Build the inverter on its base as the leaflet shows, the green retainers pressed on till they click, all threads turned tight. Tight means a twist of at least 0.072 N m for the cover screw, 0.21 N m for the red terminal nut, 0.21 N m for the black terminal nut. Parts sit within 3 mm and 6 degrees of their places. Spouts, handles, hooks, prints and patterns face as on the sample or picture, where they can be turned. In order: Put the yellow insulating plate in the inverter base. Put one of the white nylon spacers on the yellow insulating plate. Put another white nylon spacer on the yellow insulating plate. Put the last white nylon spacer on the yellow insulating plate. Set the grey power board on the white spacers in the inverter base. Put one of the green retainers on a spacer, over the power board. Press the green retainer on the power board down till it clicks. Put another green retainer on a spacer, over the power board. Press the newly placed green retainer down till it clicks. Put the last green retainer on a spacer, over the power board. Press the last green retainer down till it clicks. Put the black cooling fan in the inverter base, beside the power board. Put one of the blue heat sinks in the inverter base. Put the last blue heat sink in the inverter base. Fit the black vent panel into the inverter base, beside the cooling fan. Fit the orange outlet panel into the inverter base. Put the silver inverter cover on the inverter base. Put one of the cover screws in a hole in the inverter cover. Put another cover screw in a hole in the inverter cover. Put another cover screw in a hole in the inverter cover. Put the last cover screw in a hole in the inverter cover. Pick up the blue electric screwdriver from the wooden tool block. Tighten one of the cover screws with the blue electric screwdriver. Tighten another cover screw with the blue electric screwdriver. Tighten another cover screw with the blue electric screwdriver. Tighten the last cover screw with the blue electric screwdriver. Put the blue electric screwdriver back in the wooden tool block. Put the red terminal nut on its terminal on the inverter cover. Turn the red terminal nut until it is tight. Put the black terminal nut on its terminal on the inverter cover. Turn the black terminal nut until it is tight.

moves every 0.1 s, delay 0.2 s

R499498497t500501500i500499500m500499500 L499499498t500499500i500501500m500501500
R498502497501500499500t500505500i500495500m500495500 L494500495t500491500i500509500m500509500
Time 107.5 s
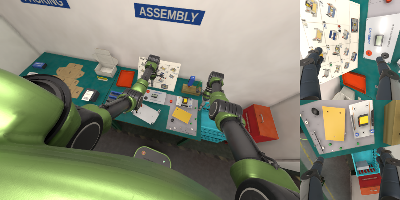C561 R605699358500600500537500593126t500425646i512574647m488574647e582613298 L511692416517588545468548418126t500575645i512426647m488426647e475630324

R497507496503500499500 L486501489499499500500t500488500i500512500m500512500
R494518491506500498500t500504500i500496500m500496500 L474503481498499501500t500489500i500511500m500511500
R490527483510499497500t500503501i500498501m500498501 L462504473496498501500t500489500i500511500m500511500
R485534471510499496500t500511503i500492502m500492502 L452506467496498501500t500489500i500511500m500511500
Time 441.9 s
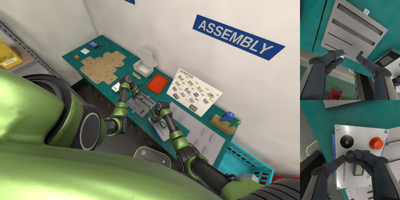C561 R512726327509599508574488566017t500483644i512518646m488516646e547650252 L472715375501600499595499469030t500524646i512477646m488477646e453650295

Rt500515495i500485495m500488496
R499499500t500514495i500486495m500489496
hold
Ri500487495
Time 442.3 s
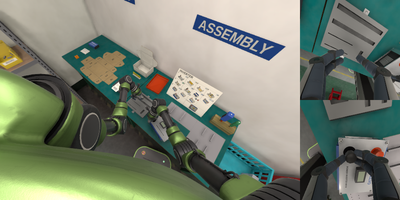C561 R507727331508599508574488566017t500483645i512518646m488516646e543647259 L472715375501600499595499469030t500524646i512477646m488477646e453650295

hold
hold
hold
R501499498
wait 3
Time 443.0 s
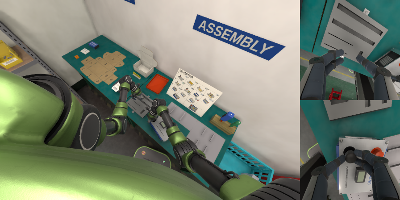C561 R507726331508599508574489566018t500482645i512518646m488516646e543647259 L472715375501600499595499469030t500524646i512477646m488477646e453650295

hold
R501501499499500501500
R501503499
R502505499498500502500
R502506499
R502506499
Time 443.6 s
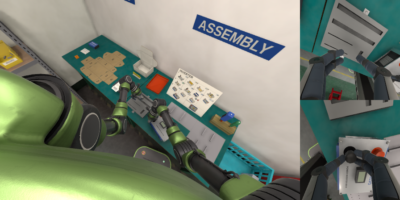C561 R507727331507599507574490567018t500482645i512518646m488516646e543647259 L472715375501600499595499469030t500524646i512477646m488477646e453650295

R501506499
R500506499
R500507499
R500507499
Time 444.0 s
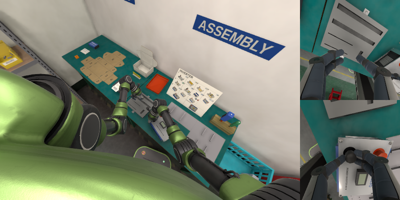C561 R508729331506600506574491567018t500482645i512518646m488516646e543647261 L472715375501600499595499469030t500524646i512477646m488477646e453650295

R501499499t500517493i500485495m500488496
Rt500518492i500484494m500487495
hold
hold
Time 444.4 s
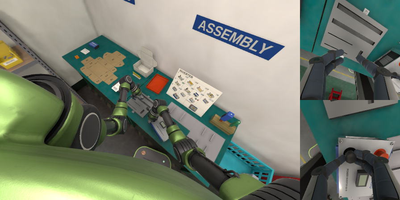C561 R507730331506600506574491567017t500483645i512518646m488516646e543646262 L472715376501600500595499469030t500524646i512477646m488477646e453650296

Rt500518493
hold
R501499499500504500500t500520491i500482493m500485494
R500499500500515500500t500518492i500484494m500486495
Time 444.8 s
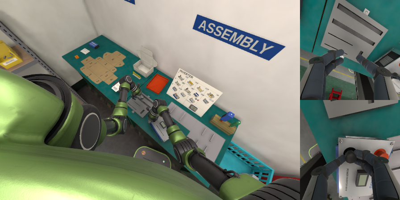C561 R508730331506600506574491567017t500483645i512518646m488516646e543647261 L472715375501600499595499469030t500524646i512477646m488477646e453650295

R500499500500530500500t500515494i500487495m500489496
R500499500501548500500t500517493i500485494m500488495
R500500501501561500500t500519492i500483494m500486495
R500500501501568500500t500522491i500482493m500484494
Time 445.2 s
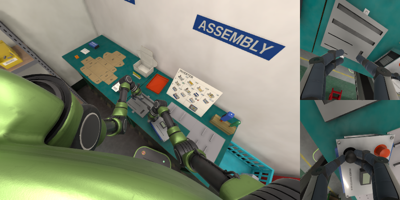C561 R508730331508600504586491550017t500482645i512518646m488516646e544647259 L472715375501600499595499469030t500524646i512477646m488477646e453650295

R500499501501570501500
R501499501501570501500
R501499501501568501500t500516493i500486495m500488495
R501499501501561501500t500506498i500495499m500496499
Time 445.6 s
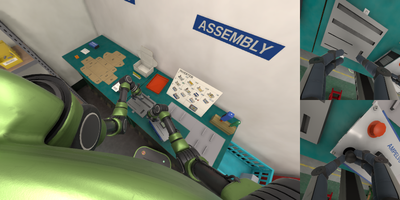C561 R507730332509600498597490477017t500482645i512518646m488515646e547651251 L472715375501600500595499469030t500524646i512477646m488477646e453650295

R501499501501550500500t500499500i500501500m500501500
R501499501501533500500t500498500i500502500m500502500
Rt500497500i500503500m500503500
Rt500497500i500504500m500504500
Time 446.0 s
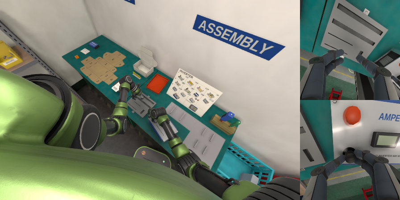C561 R507730332506600493562491422020t500480645i512519646m488517647e548652245 L472715375501600500595499469030t500524646i512477646m488477646e453650295

Rt500495500i500505500m500506500
Ri500503500m500507499
Rm500504500
Ri500501500
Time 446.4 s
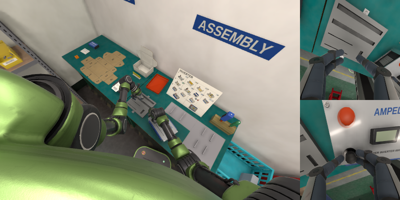C561 R507730332505600493554491416030t500476645i512523646m488522647e547652244 L472715375501600499595499469030t500524646i512477646m488477646e453650295

R500500498
R500500498m500499500
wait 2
R500499498500486500500
R500499497500471500500
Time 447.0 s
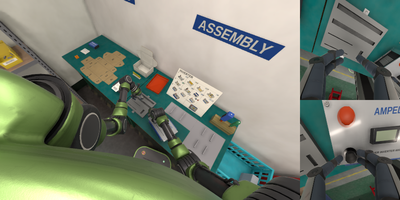C561 R507730332505600493554491416033t500474645i512524646m488525646e547652244 L472715375501600499595499469030t500524646i512477646m488477646e453650295

R501499497500453500500
R501499497500442500500
R500499498500433500500
R500499498500429501500
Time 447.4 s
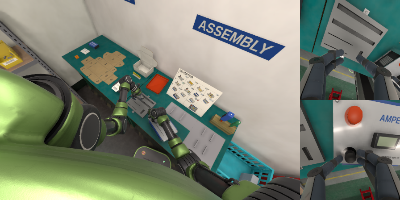C561 R507730331507600494574490433033t500474645i512524646m488525646e547652245 L472715375501600500595499469030t500524646i512477646m488477646e453650295

R500499499500427501500
R501499498500427501500
R501499498500427501500
R502499498500427500500
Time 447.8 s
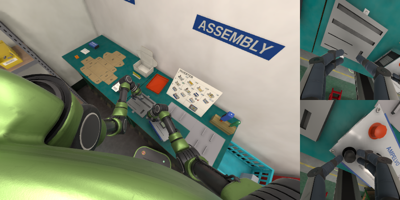C561 R508730331510599501599490505033t500474645i512524646m488525646e546650252 L472715375501600500595499469030t500524646i512477646m488477646e453650295

R502499498500427500500
R502499498499427500500
R502499498499427500500
R501499498499427500500
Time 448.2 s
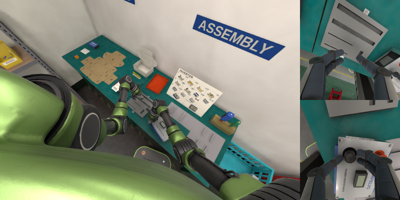C561 R508730331506599509562489578033t500474645i512524646m488525646e543646262 L472715375501600499595499469030t500524646i512477646m488477646e453650295

R502499499500428499500
R502499499500428499500
R502499499500427500500
R501499499500427500500
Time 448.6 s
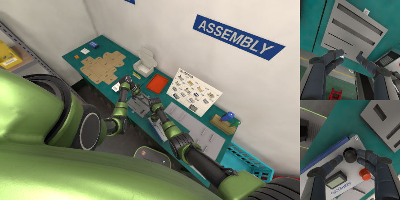C561 R509730331498599510484490598033t500474645i512524646m488525646e538643267 L472715375501600499595499469030t500524646i512477646m488477646e453650295

R501499500500427500500
R501499500500427499500
R501498501501427499500
R501499500501427499500
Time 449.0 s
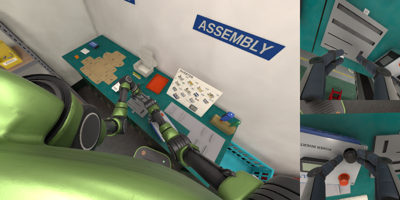C561 R509730331490599505416489554033t500474645i512524646m488525646e536644265 L472715375501600499595499469030t500524646i512477646m488477646e453650295

R500499500501427500500
R500499499500427500500
R500499499500427500500
R500499499501427500500t500502500i500497500m500497500
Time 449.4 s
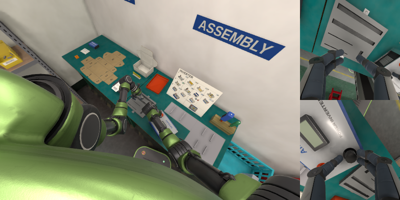C561 R509730332489599497404489473033t500474645i512524646m488525646e538647256 L472715375501600499595499469030t500524646i512477646m488477646e453650295

R499499499501427500500t500510500i500490500m500490500
R499499499501428500500t500504499i500497499m500497499
R499499500502436500500t500501500i500499500m500498500
R499499500502448501500t500502500i500499500m500499500
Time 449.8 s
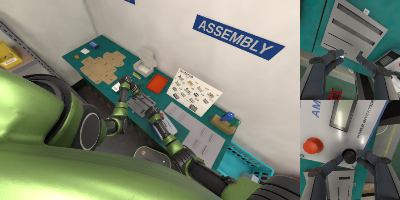C561 R508730332495599489457487411028t500477645i512522646m488522647e543651248 L472715375501600499595499469030t500524646i512477646m488477646e453650295

R500499499501477500500t500511497i500492498m500492498
R501499499501509500500t500519492i500485495m500485495
R502500499500539500500t500522490i500483494m500483494
R503500498500558500500m500485494
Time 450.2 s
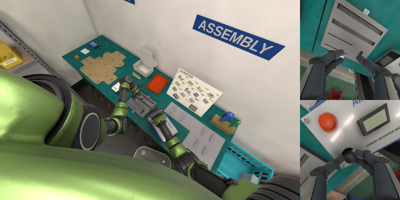C561 R508730332502599489516488402021t500480645i512518646m488518646e546652245 L472715375501600499595499469030t500524646i512477646m488477646e453650295

R503499498500568500500i500484494
R503499498500572500500
R502499497500574499500
R502499497500574499500
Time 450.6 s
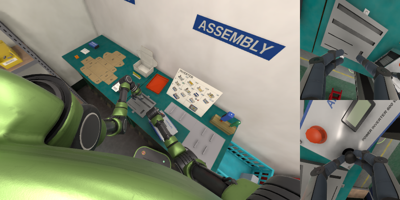C561 R508730332496599489465488407017t500482644i512516646m488515645e543651247 L472715375501600499595499469030t500524646i512477646m488477646e453650295

R502499497500574499500
R501499497500574499500
R501499496499574499500
R501499496499574499500
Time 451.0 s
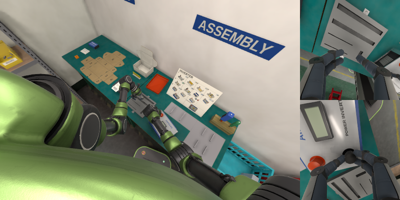C561 R508730332488599496407488464017t500482644i512516645m488515645e539648255 L472715375501600499595499469030t500524646i512477646m488477646e453650295

R500499497499574499500
R500499497499574500500
R499499497499573500500
R499499497499573500500
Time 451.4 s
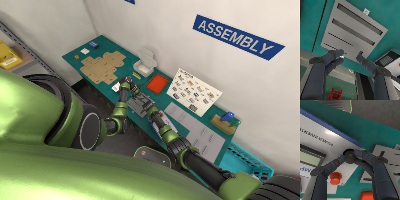C561 R508730331489599506412488546017t500482644i512516645m488515645e536644263 L472715375501600499595499469030t500524646i512477646m488477646e453650295

R499499498499573500500
R499499498499573501500
R499499499500573501500
R499499499500573501500
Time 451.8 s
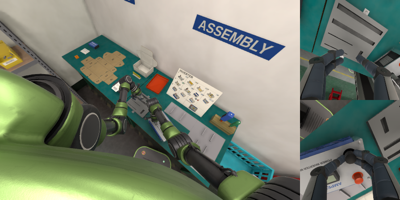C561 R508730331497599512476488596017t500482644i512516645m488515645e537643267 L472715375501600500595499469030t500524646i512477646m488477646e453650295

R499499499500573500500
R499499500500573501500
R500499500500573501500
R500499500500573501500
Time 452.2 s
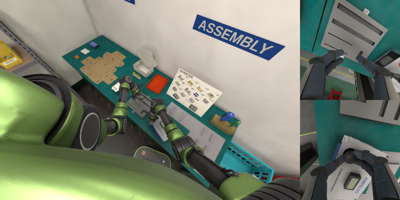C561 R508730331507599510555488582017t500482644i512516646m488515645e542646263 L472715375501600500595499469030t500524646i512477646m488477646e453650295

R501499501500573501500
R501499501500573500500
R501499500501572500500
R502499500501570500500t500517493i500486495m500487495
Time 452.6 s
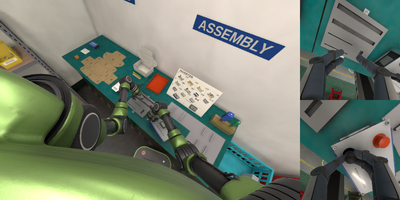C561 R508731331512599501598488514017t500482644i512516646m488515645e545649254 L472715375501600499595499469030t500524646i512477646m488477646e453650295

R502499500501563500500t500507498i500494498m500495498
R502499500501554500500t500499500i500501500m500501500
R501499500501537500500t500498500i500502500m500502500
Rt500498500i500503500m500503500
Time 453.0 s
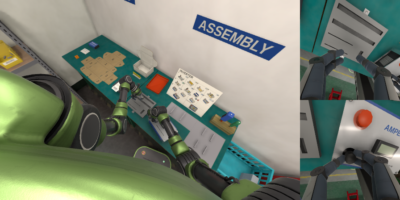C561 R508730332509599492578488438017t500482644i512517646m488515646e547652247 L472715375501600499595499469030t500524646i512477646m488477646e453650295

Rt500497500i500503500m500503500
Ri500503500
Rt500499500i500502500m500502500
Rt500501500
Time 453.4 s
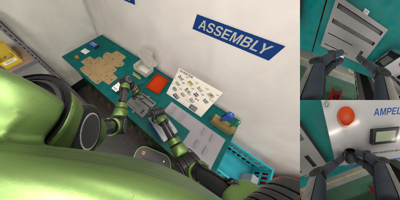C561 R508730332506599490554489417024t500479644i512520646m488519646e547652245 L472715375501600499595499469030t500524646i512477646m488477646e453650295

R501499498500495500500m500500499
R501499498500482500500t500499500i500502500m500503500
R501500497500466500500t500497501
R500500497500450500500i500502501m500503501
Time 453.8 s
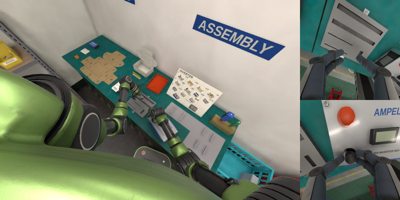C561 R508730332506599491556489418026t500478644i512522646m488520646e547652245 L472715375501600499595499469030t500524646i512477646m488477646e453650295

R500499498500439500500m500502501
R499498499500432501500
R499499499500428501500t500499500
R499499499500427501500
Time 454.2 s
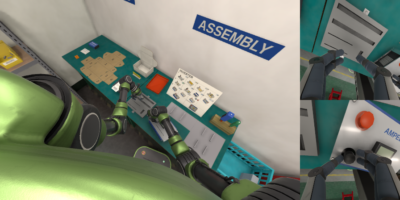C561 R508730331512599495591487461032t500475645i512524647m488524647e547651248 L472715375501600500595499469030t500524646i512477646m488477646e453650295

R500499498500427501500
R500499498500427501500
R501499498500427501500
R501499498499427501500
